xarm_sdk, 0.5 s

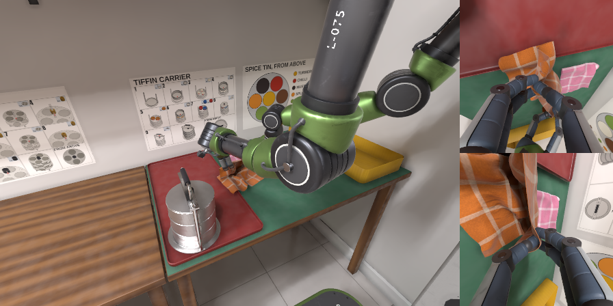R 590 54 92, 72 8 -69, 68 15 72, 0, tips 0 -1 145, 12 4 147, -12 5 148. L 550 204 103, 19 -34 -92, 95 -17 26, 0, tips 0 4 146, 12 -5 147, -12 -4 148. Base. Camera -114 466 570, 80 -33 -50, -40 -92 -4
right.set_servo_cartesian([590.3, 54.3, 92.2, 133.8, 3.3, 99.2])
right.set_gripper_position(0)
right.move_thumb(0.0, -1.3, 145.0)
right.move_index(11.5, 4.4, 146.9)
right.move_middle(-11.5, 4.5, 147.9)
left.set_servo_cartesian([550.2, 203.7, 103.5, 164.1, 16.6, 75.0])
left.set_gripper_position(0)
left.move_thumb(0.0, 4.1, 146.3)
left.move_index(11.5, -5.1, 146.5)
left.move_middle(-11.5, -4.0, 147.7)
base.move(0.0, 0.0, 0.0)

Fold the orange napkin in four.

right.set_servo_cartesian([556.5, 47.4, 57.4, 133.8, 3.4, 99.3])
right.move_thumb(0.0, 19.7, 132.3)
right.move_index(11.5, -12.4, 138.1)
right.move_middle(-11.5, -15.3, 137.4)
left.set_servo_cartesian([517.4, 195.8, 70.9, 168.2, 18.4, 77.8])
left.set_gripper_position(4)
left.move_thumb(0.0, -19.5, 132.4)
left.move_index(11.5, 11.7, 138.0)
left.move_middle(-11.5, 15.3, 137.4)
